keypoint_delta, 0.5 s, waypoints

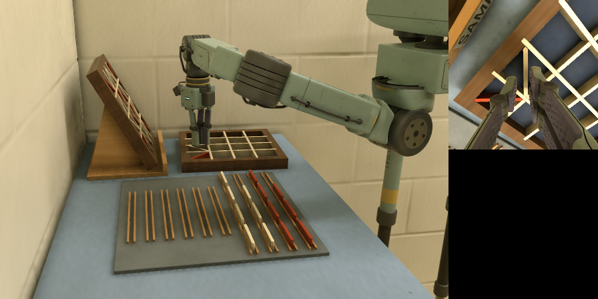R -68 401 1270, 1 100 1, 63 -1 77, 16. Base. Camera 1281, 0 32 95, 100 0 0

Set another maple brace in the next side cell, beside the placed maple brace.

R558464365487500507510500492
